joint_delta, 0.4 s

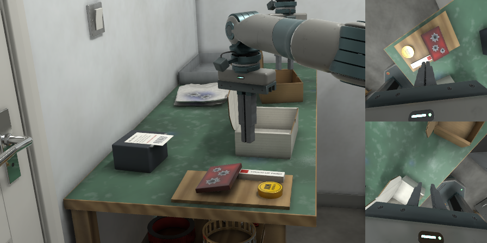R joints 129 46 -114 102 -59 83 -67, 573 -255 182, 1 14 -99, -90 -44 -7, 30. L joints 113 38 -103 93 -72 90 -61, 636 230 122, 0 0 -100, 92 -40 0, 2. Torso joints 524. Base. Camera 499 1318 543, 25 -91 -32, -97 -24 -7

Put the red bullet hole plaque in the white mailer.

R500500500499500500500500 L465435481320524552493586 B500500500
